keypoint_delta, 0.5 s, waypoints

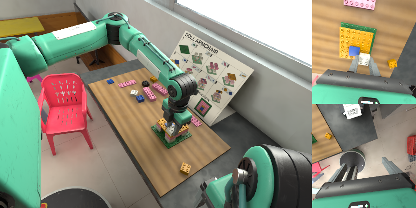R 138 375 71, 0 100 0, 39 0 -92, 110. L 108 555 450, 0 100 1, 55 0 -83, 31. Base. Camera 642, 5 69 72, 100 -8 0

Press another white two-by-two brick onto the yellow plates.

R499500501501500499501499499 L499502502484499526517499475 B500499500
